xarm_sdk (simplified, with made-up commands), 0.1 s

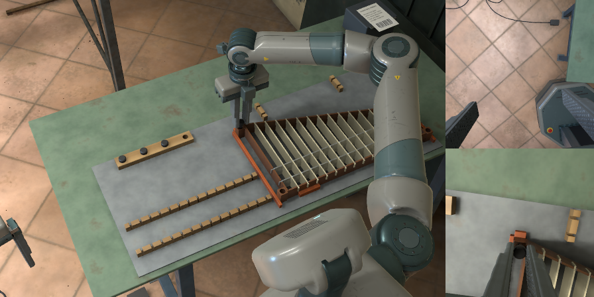R 640 -342 68, 0 0 -100, -21 -98 0, 18. L 505 364 238, 0 0 -100, 0 -100 0, 128. Base. Camera -139 324 1257, 49 -38 -79, -61 -79 0
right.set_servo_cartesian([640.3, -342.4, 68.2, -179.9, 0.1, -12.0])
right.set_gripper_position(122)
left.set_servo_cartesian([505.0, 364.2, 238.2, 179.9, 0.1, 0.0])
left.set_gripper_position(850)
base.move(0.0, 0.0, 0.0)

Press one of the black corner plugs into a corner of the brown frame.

right.set_servo_cartesian([639.9, -342.4, 61.3, -179.9, 0.0, -12.0])
right.set_gripper_position(0)
left.set_servo_cartesian([504.9, 364.0, 238.3, 180.0, 0.2, 0.0])
base.move(0.1, 0.0, 0.0)
